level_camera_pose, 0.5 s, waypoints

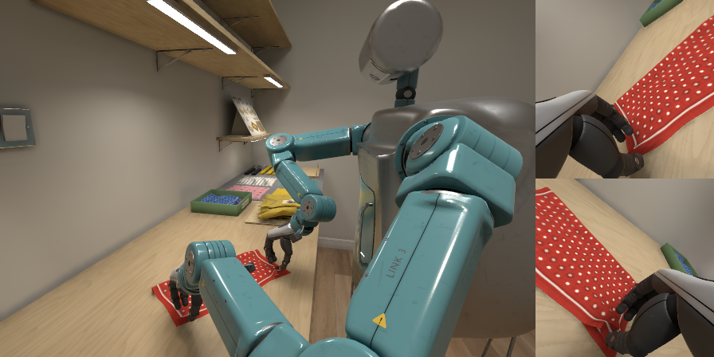R 34 405 698, -4 100 5, -72 -6 69, 28, tips 15 25 125, 21 68 125, 4 68 125. L -170 405 501, -11 99 11, 67 15 -73, 28, tips 15 -25 124, 21 -68 125, 4 -69 125. Base. Camera 1220, 0 22 98, 100 -1 0
R509601425496600505428494569028t500500500i500500500m500500500 L457601375489599511567515427028t500500500i500500500m500500500 B500500500

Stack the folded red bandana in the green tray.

R509600424497600503427496569038t500495500i500504500m500504500 L458600375489599511567515427037t500504500i500495500m500496500
